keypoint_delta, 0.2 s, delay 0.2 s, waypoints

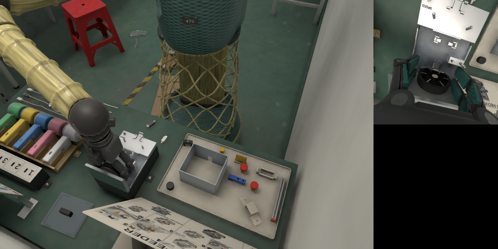R -241 708 390, 0 100 -1, 91 0 -41, 81. Base. Camera 815, -3 79 61, 100 4 0

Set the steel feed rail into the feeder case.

R499478499501500501502500502 B500500500
